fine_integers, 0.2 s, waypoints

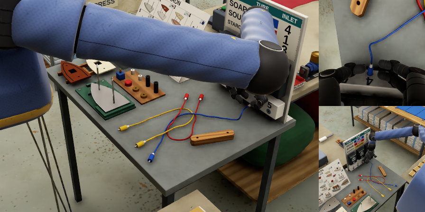R 869 -98 886, 21 3 -98, -19 98 -1, 28, tips 0 -26 159, 15 24 160, -15 25 160. Camera -26 -1113 1827, 38 72 -59, 89 -46 0
86937,-9808,88607,-2876,29153,155,2759,0,-2562,15856,1517,2418,16000,-1517,2476,15979

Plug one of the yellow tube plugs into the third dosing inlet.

83843,-9875,90065,-5690,28488,-229,2746,0,-2634,15850,1517,2439,15958,-1517,2445,15987
